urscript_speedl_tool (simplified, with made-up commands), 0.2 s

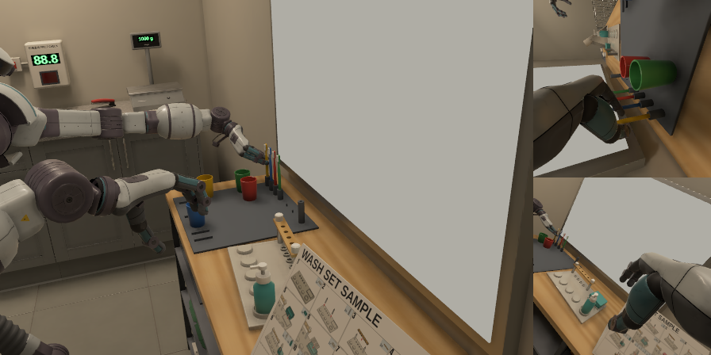R -191 415 845, 34 89 31, 67 -46 58, 85, tips 21 5 153, 33 111 155, 9 111 154. L -44 641 1855, 82 57 4, -5 0 100, 11, tips 21 -36 153, 23 -80 154, 8 -55 93. Base. Camera 762, -2 36 93, 100 5 0

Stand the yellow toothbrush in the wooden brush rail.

right: speedl(in_tool([0.000, 0.000, 0.000, 0.00, 0.00, 0.00]), a=5)
right: rq_move(72)
right: set_thumb([0.000, 0.000, 0.000])
right: set_index([0.000, 0.000, 0.000])
right: set_middle([0.000, 0.000, 0.000])
left: speedl(in_tool([0.000, 0.000, 0.000, 0.00, 0.00, 0.00]), a=5)
left: rq_move(246)
left: set_thumb([0.000, -0.015, 0.000])
left: set_index([-0.001, 0.015, 0.007])
left: set_middle([0.000, 0.000, 0.000])
set_base([0.000, 0.000, 0.00])
